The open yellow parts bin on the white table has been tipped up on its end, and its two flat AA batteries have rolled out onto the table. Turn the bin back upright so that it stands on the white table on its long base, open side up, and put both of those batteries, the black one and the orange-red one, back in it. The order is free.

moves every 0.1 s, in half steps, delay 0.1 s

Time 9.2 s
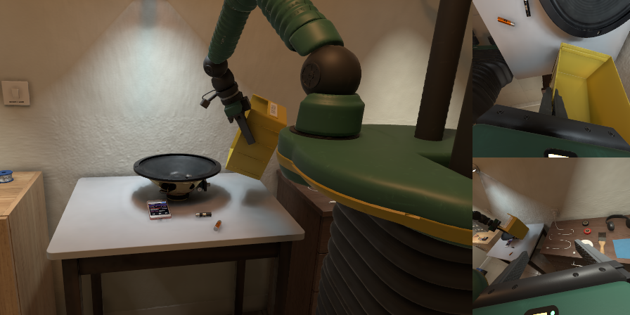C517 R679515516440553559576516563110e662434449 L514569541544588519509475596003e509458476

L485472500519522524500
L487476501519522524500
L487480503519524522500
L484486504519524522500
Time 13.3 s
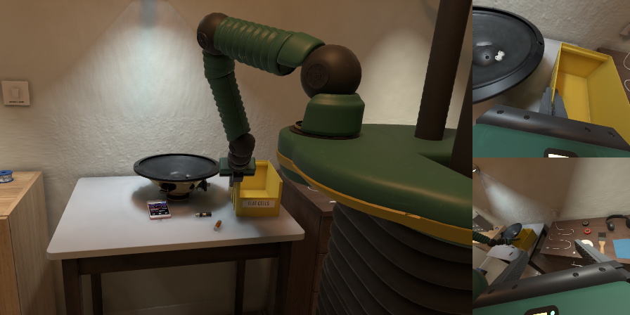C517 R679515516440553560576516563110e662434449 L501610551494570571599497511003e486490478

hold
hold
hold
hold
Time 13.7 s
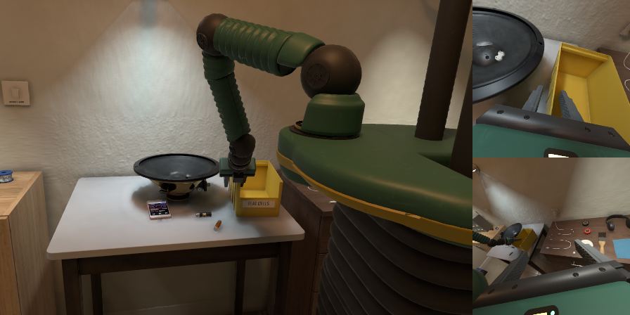C517 R679515516440553559576516563110e662434449 L501610551494570571599497511042e486491478

hold
hold
L501486488
L503474474
L504454453
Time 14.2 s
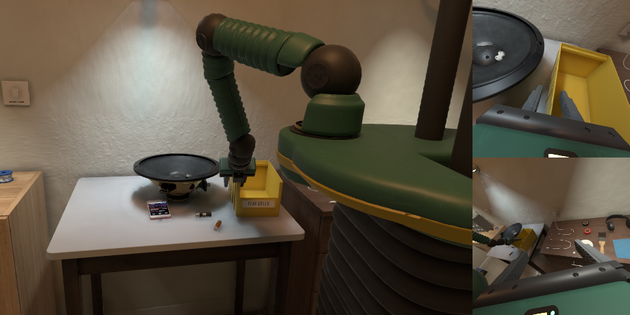C517 R679515516440554559576516563110e662434449 L501609551494570572599497511042e486490477

L503438435e487440455
L499432419498504499500
L493442409496510499500
L478464403492518500500
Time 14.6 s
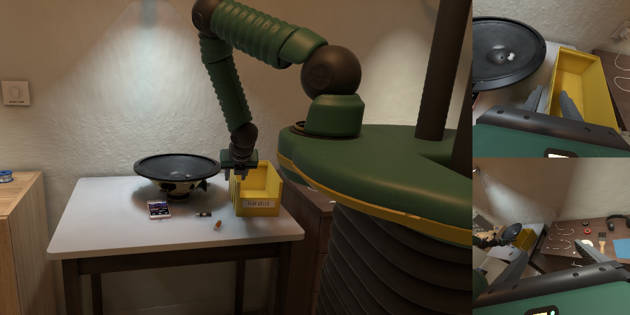C517 R679516516440553559576516563110e662434449 L502598538494570571599497511042e484478468

L465490398487524503500
L457510397485526502500
L458528400485526502500
L463554414487522503500e457536428
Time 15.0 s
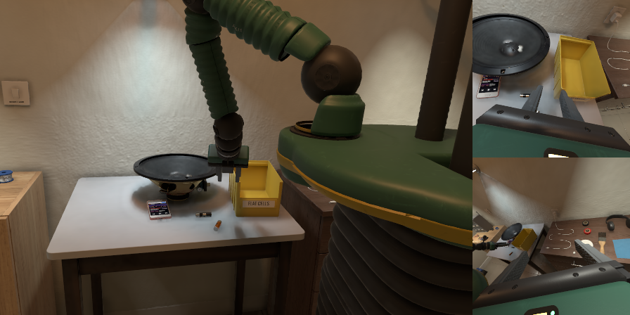C517 R679515516440553559576516563110e662434449 L496595518504575566600499496042e479470451

L472576435489518503500e458562456
L483582464493512502500e466572487
L493576488496506501500
L499554502
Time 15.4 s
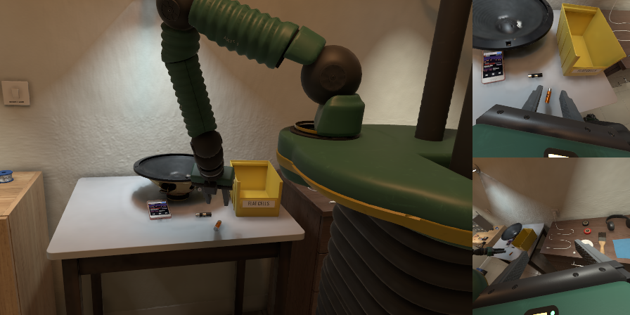C517 R679515516440553560576516563110e662434449 L490609504511580559598500483042e470481441

L501532504
L501512502
hold
hold
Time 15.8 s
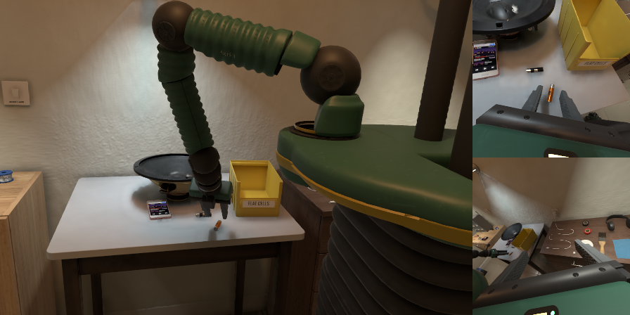C517 R679515516440554559576516563110e662434449 L490618505511581558598500482042e469489444

hold
hold
L503506503500502500500
L504514507
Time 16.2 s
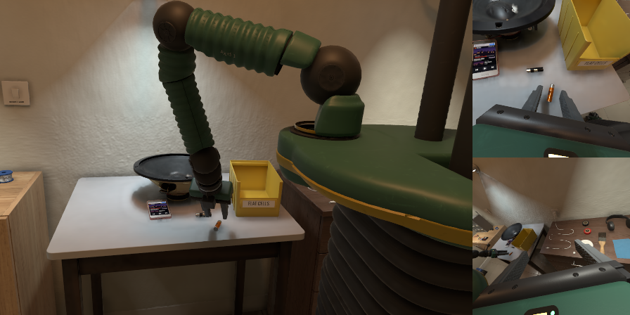C517 R679515516440554560576516563110e662434449 L490618505511581558598500482042e469489444

L504522509500502500500
L506526510
L504524509
L502520507
